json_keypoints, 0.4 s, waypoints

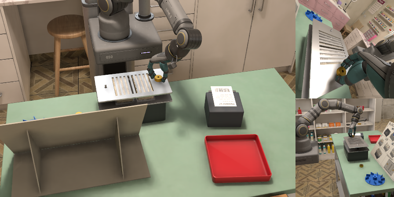R 474 95 921, 0 -1 -100, -76 -65 0, 30, tips 13 18 105, 20 60 105, 6 60 106. Base. Camera 1562 -179 1748, -75 16 -64, 21 98 0
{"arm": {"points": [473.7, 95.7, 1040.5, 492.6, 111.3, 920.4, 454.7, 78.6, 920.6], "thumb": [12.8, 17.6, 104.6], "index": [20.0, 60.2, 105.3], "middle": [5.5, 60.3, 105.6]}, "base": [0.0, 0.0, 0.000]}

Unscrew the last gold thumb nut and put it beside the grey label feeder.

{"arm": {"points": [473.4, 95.9, 1040.0, 482.0, 106.4, 920.0, 465.0, 84.1, 920.1], "thumb": [13.8, 30.0, 102.1], "index": [19.3, 52.6, 103.8], "middle": [5.5, 51.4, 102.9]}}
